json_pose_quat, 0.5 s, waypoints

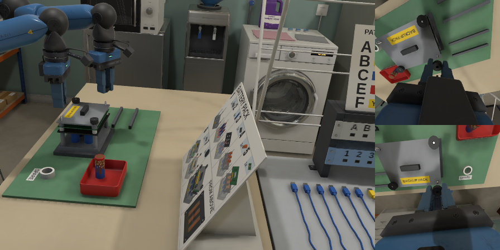R 473 -63 976, 0 0 -100, 10 -99 0, 23. L 571 75 976, 0 0 -100, 52 86 0, 24. Base. Camera 863 -1061 1414, -2 90 -43, 100 5 7
{"right": {"position": [0.473, -0.063, 0.976], "rotation": [0.001, 0.999, 0.052, -0.001], "gripper": 0.023}, "left": {"position": [0.571, 0.075, 0.976], "rotation": [0.000, -0.268, -0.963, 0.001], "gripper": 0.024}, "base": [0.000, 0.000, 0.000]}

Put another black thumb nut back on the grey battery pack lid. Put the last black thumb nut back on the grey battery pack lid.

{"right": {"position": [0.473, -0.064, 0.950], "rotation": [0.001, 0.999, 0.051, -0.001], "gripper": 0.000}, "left": {"position": [0.571, 0.074, 0.949], "gripper": 0.000}}
